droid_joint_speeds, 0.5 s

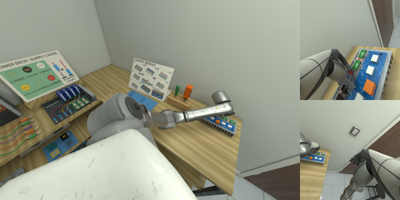R joints 94 49 -59 108 -109 96 -104, 560 -48 406, 0 0 -100, 100 0 0, 104, tips 9 -10 133, 25 112 135, 7 113 135, -11 113 131. L joints 34 19 -18 83 17 -73 17, 752 234 54, 1 3 -100, -99 14 -1, 2, tips 18 -37 121, 19 -63 122, 7 -49 67, -11 -47 60. Torso joints 758. Base. Head 63 45. Camera 90 72 660, 32 63 -70, 89 -46 0

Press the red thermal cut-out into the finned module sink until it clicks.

[0.00, 0.00, 0.00, 0.01, 0.00, 0.01, 0.01, 0.00, 0.000, 0.000, 0.000, 0.000, 0.000, 0.000, 0.000, 0.000, 0.000, 0.000, 0.000, 0.000, 0.01, 0.01, 0.01, 0.05, 0.01, -0.05, 0.01, 1.00, -0.004, 0.034, 0.018, -0.008, -0.033, 0.023, 0.000, 0.000, 0.000, 0.000, 0.000, 0.000, 0.001, 0.000, 0.000, 0.000, 0.00, 0.00]
